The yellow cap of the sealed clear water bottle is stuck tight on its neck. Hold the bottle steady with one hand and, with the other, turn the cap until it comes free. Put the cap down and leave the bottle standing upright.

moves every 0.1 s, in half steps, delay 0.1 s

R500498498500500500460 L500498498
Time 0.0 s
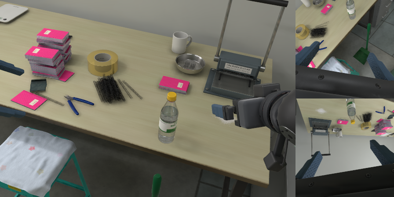C540 R553601371491560580402509482110e636642263 L426625401562564545522541412110e288659362

R496502509497502503460 L511506502500500498500
R490510525491506504460 L527520510499500494500
R483522549483510508460 L549540523497498488500
R476530570477514514477 L566558533494498485500
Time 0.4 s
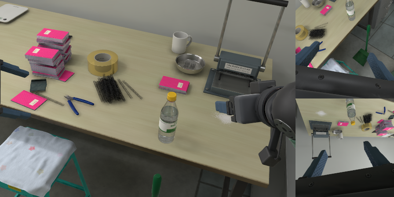C540 R552602374491563577401506484072e635642267 L429628403563563545523540411110e290662364

R473536583473516515500 L579566538494498483500
R469538584470518513500 L584568539493498481500
R470538579470520513500 L583566535495498481500
R470538577472522513500 L583566535495496481500
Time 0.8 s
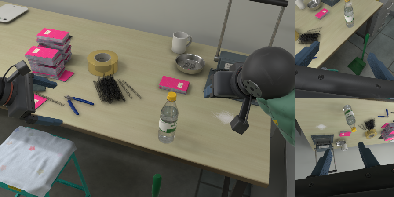C540 R546611392492577564400493496060e628644290 L446642411570557542528532410110e303678368

R471538577474522511500e460484582 L583564535495496481500
R472542581471522509500e466462572 L586566539495498481500
R474540580471524509500e472448562 L586564541495498481500
R474544578473524509500e463460567 L588564540493498481500
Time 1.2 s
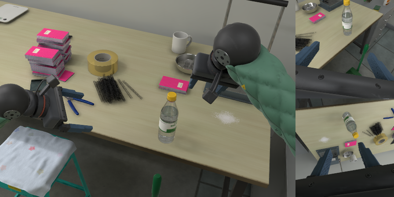C540 R541620409495588548402486514060e620640307 L464656419577549542534524409110e318695369

R473544576475524506500e460458565 L586562539494498483500
R471546577473524507500e456462566 L588562540495496481500
R475546574472524505500e454456565 L586560541495496481500
R475550574474526504500e443472571 L588560540495496481500
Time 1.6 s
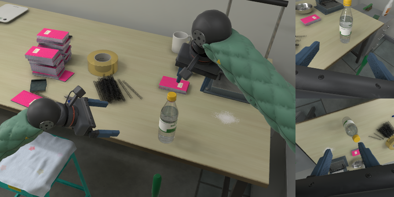C540 R535630426497595530407486534060e613631321 L482670428582541541538515409110e335710367

R476550572476526502500e442472568 L588556540495498481500
R474554570474526502500e438474567 L590556542493498481500
R478552563475524500500e438472565 L584548541494496483500
R480548552479520499500e443472553 L575540535496496484500
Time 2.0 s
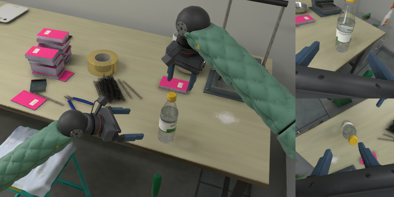C540 R530641441499599511415493553060e602623334 L501682437586532540541505409110e352722364

R487540538485516497500e453484542 L558530525497498488500
R492522525491512498500e461502534 L540516519498498492500e543512500
R495512512496506499500e473510523 L521504511e527506502
L509506502500500498500
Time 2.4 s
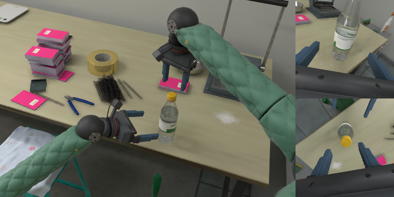C540 R528649449500600500421500562060e593619342 L512688442587527541542500409110e364726362

R500496500
hold
hold
hold
hold
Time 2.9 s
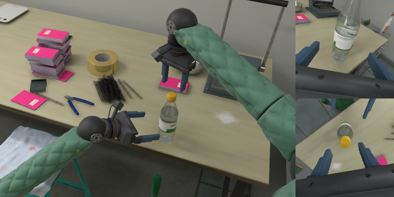C540 R528650449500600500422500562060e592619343 L512689442588526541542500409110e366727362

R499494496 L500494498
hold
hold
hold
R501498498500528500500 L520502507500500500476
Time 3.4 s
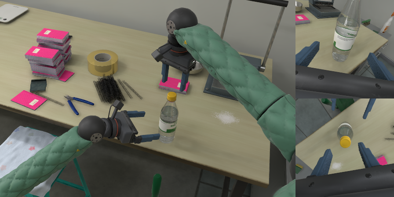C540 R528649449500600500422500562060e592619343 L512688442588526541542500409110e366727362

R501498498500560500500 L541510517
R501498498500588500500 L562518526
R500496498500604500500 L569522530
R498496499500610500500 L569518530
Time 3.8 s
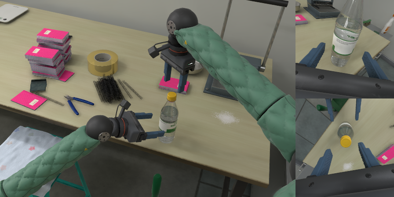C540 R528650449501600500450500587060e592620343 L520691446588526540542500409086e373727364

R498496499500610500500 L560514527
R497496497500594500500 L544510520
R497496497500574500500 L530506513
R498496499500542500500 L514500505
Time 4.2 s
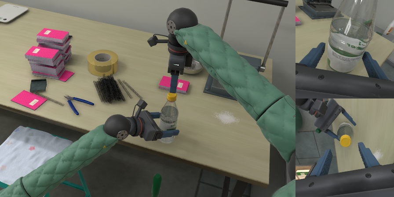C540 R528649449500600500523500597060e592620344 L532695452588526540542500409086e384725367

L504498501
hold
hold
hold
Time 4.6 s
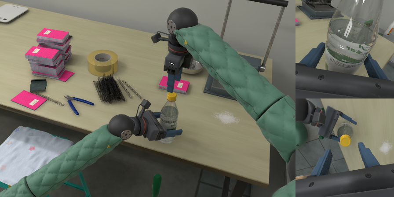C540 R528649449500600499540500592060e592621344 L535695452588526540542500409086e387725367

hold
R497496497
R495496497 L496496499
hold
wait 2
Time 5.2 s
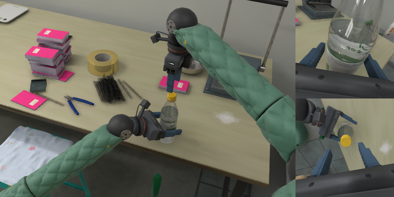C540 R527649449500600499540500592060e592621344 L534695453588526541542500409086e386725367

R500506500 L499496496502500500495
R500516500
R500528500 L500498498500500500500
R500530500
R500532500 L500496498
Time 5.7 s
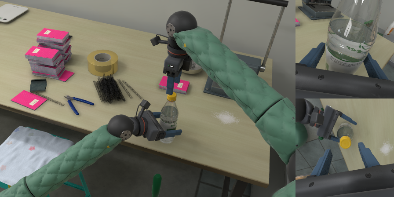C540 R528653449500600500540500592060e592622344 L534695452588526541542500409086e386725367

R500530498
R498524499
R498518499 L498496499500500500495
R498512499
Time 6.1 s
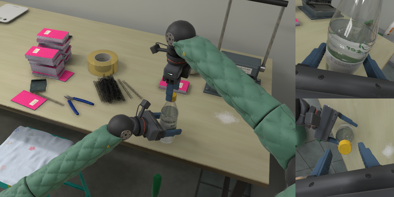C540 R528660450500600499540501592060e592626343 L534695452588526541542500409081e386725367

R500508498 L498496499500500500495
hold
L500496498500500500495
hold
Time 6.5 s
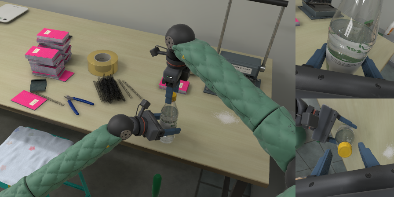C540 R528662450500600500540500592060e592627343 L534695452588526541542500409071e386725367

L500498498500500500495
hold
L500498498500500500495
hold
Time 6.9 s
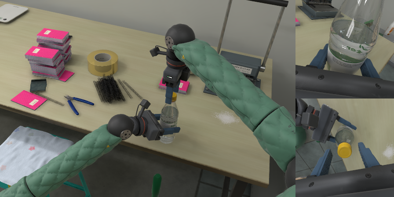C540 R528662450500600499540500592060e592627343 L534695452587526541542500409063e386725367

R500498498
hold
L500498498500500498495
R500496498
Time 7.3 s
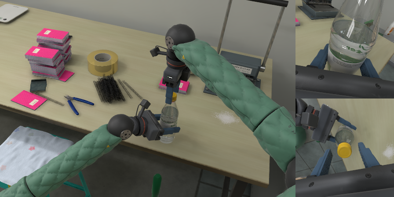C540 R528662450500600499540500592060e592627343 L534695452587526541542500409061e386725367

hold
R500496498500500500460 L500498498500500500500
R500496498500500500460
R498496499500500500460
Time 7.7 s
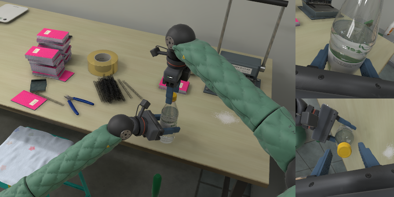C540 R528662450500600499540500592060e593627343 L534695452588526541542500409060e386725367

R498496499500500500460
R498498499500500500470
hold
hold
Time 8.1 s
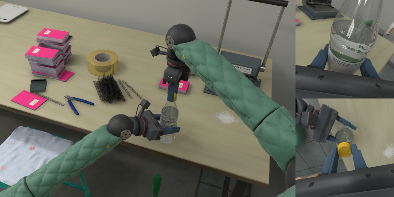C540 R528662450500600499540501592030e592627343 L534695452588526541542500409061e386725367

hold
R500498498500486500500
R500498498500468500500
R500498498500442500500
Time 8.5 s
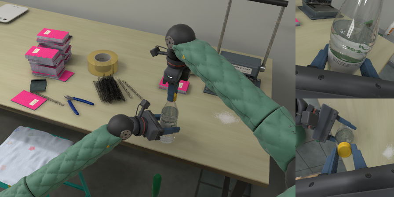C540 R528662450500600499538500593030e593627343 L534695453587526541543500410061e387725367

R498496499500418500500
R498496499500398500500
R498496499500390500500
R498496499500388500500
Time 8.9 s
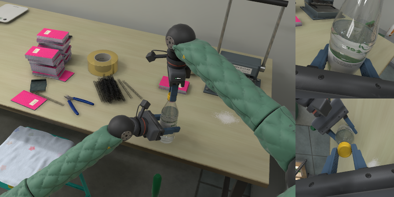C540 R528662450500600500489501599030e593626343 L534695453587526542544500410061e387726366

R498496499500390500500
R498496499500390500500
R498496499500392500500
R498496499500390500500
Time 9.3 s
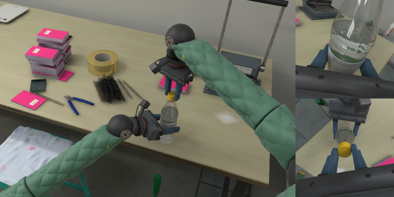C540 R528662450500600500421501562029e593625343 L534695453588526541542500409061e386725367

R498496499500392500500
R498496499500390500500
R498496499500390500500
R498496499500392500500
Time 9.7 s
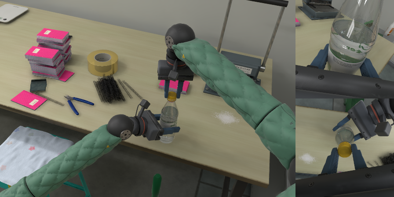C540 R528662450500600500401500488029e593624343 L534695453588526541542500409061e386725367

R500496498500392500500
R500496498500394500500
R498496499500392500500
R498496499500390500500
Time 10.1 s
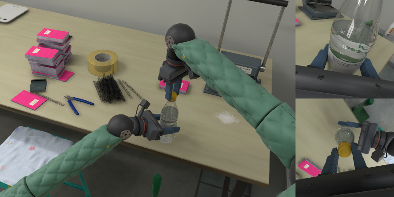C540 R528661450500600500437500422029e593623342 L534695453588526541542500409061e386725367

R498496499500392500500
R500496498500392502500
R498496499500392500500
R498496499502390500500
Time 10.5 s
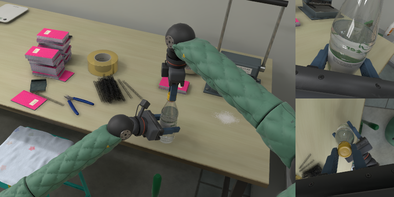C540 R528661450500600500510500401029e593622342 L534695453588526541542500409061e386725367

R498496499500392500500
R500496498500392502500
R498496499500392502500
R500496498500392500500
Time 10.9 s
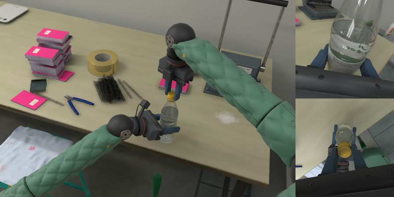C540 R528661450500600500578500437029e593622342 L534695453588526541542500409061e386725367

R498496499500392500500
R500498498500408500500
R500496498500428500500
R500488498500460500500
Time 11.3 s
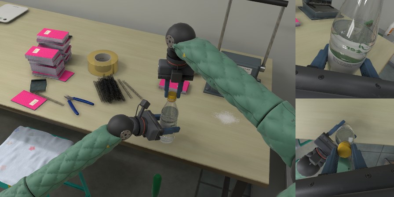C540 R528661450500600499600500505029e593621342 L534695453588526541542500409061e386725367

R498484499
R497486497
hold
R500496498
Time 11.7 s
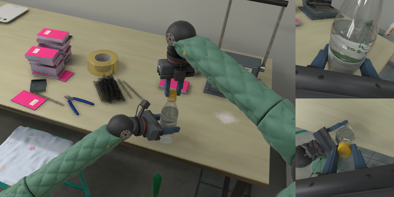C540 R528659450500600499597500522029e593620342 L534695452588526541542500409061e386725367

hold
R500494498 L500498498500500500540
R503484497 L500498498500500500540
R511470495 L500498498500500500540
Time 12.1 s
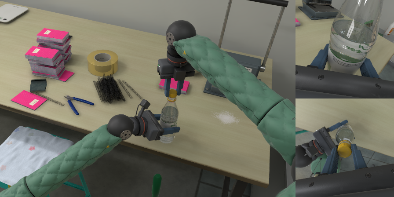C540 R528659450500600499598500522029e593620342 L534695452588526541542500409061e386725367

R534462488 L500498498500500500540
R557462480 L500496498500500500525
R580472474
R592490471 L497494497
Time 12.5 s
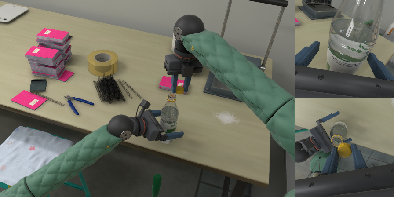C540 R535653447500600499598500522029e597617339 L534695452588526541542500409110e386725367

R596514470 L485492491
R590534472 L471488484
R572560476 L451484477
R553576483 L440480472
